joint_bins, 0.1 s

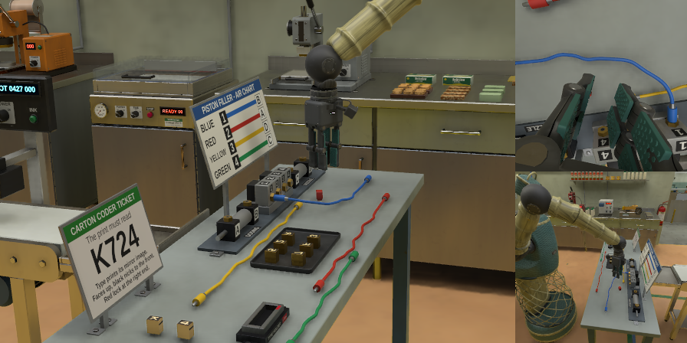R joints 137 17 31 101 -43 -53 62, 750 -102 114, 1 0 -100, 32 95 0, 28. Torso joints 538. Camera -43 1609 617, 48 -84 -27, -87 -49 -3

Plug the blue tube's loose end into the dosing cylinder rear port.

133 132 121 133 129 132 138 64 128
